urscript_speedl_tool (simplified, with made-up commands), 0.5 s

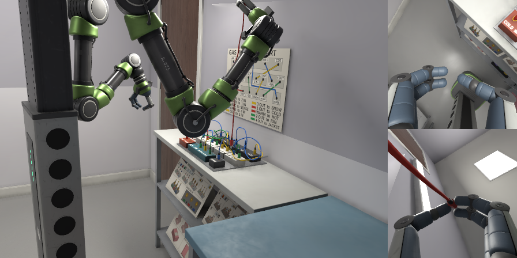R 174 -189 1145, -41 -61 68, -70 -27 -66, 3, tips 0 -11 128, 12 11 130, -12 9 130. L -253 276 1478, -10 94 33, 88 24 -41, 16, tips 0 17 130, 12 -16 131, -12 -16 130. Base. Camera 1334, 1 24 97, 100 -3 0

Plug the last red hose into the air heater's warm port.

right: speedl(in_tool([-0.005, 0.001, 0.003, 0.00, -0.01, 0.00]), a=5)
right: rq_move(255)
right: set_thumb([0.000, 0.000, 0.000])
right: set_index([0.000, 0.000, 0.000])
right: set_middle([0.000, 0.000, 0.000])
left: speedl(in_tool([0.000, 0.000, 0.000, 0.00, 0.00, 0.00]), a=5)
left: rq_move(222)
left: set_thumb([0.000, 0.000, 0.000])
left: set_index([0.000, 0.000, 0.000])
left: set_middle([0.000, 0.000, 0.000])
set_base([0.000, 0.000, 0.000])
